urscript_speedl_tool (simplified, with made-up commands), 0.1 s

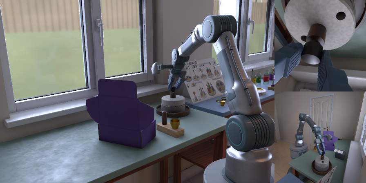R 189 357 1515, -15 83 54, -96 0 -26, 30. Base. Camera 516, -1 24 97, 100 3 0

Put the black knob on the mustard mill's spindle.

speedl(in_tool([-0.012, -0.008, 0.009, 0.66, -0.04, 0.96]), a=5)
rq_move(200)
set_base([0.000, 0.000, 0.00])
